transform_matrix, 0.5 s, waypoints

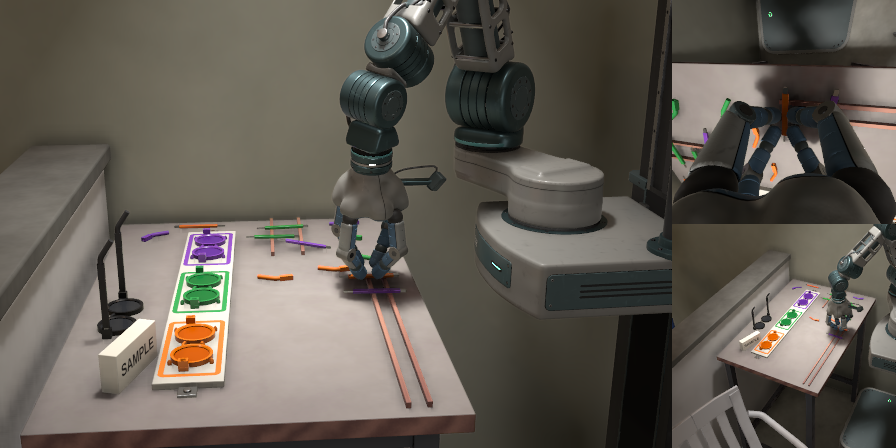R 345 -2 32, -1 -17 -98, 73 68 -12, 18, tips 0 -18 158, 19 0 157, 0 18 157, -19 0 157. Base. Camera 540 1222 494, -11 -94 -31, -99 12 0
matrix: -0.687 0.726 -0.008 0.345 0.716 0.676 -0.173 -0.002 -0.120 -0.124 -0.985 0.032; gripper: 0.018; thumb: 0.000 -0.018 0.158; index: 0.019 0.000 0.157; middle: 0.000 0.018 0.157; ring: -0.019 0.000 0.157
base: 0.000 0.000 0.000

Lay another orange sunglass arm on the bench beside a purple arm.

matrix: -0.687 0.726 -0.007 0.345 0.716 0.676 -0.172 -0.002 -0.120 -0.124 -0.985 0.053; thumb: 0.000 -0.019 0.158; middle: 0.000 0.019 0.157
